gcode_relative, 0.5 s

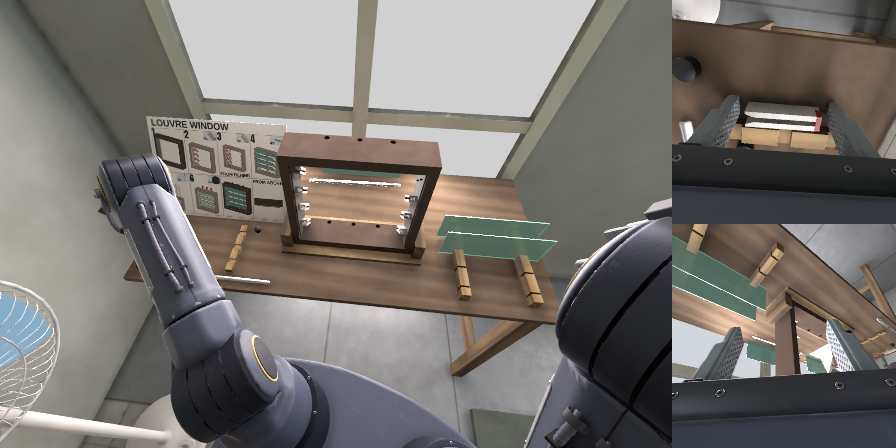R 425 -242 378, 22 38 -90, -87 50 0, 81. L 316 717 17, 0 0 -100, 95 31 0, 85. Base. Camera 42 32 750, 57 24 -78, 39 -92 0

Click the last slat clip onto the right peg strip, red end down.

T2 G91 G1 X-0.3 Y0.4 Z-0.1 A-0.1 B0.1 C0.0 S47.9
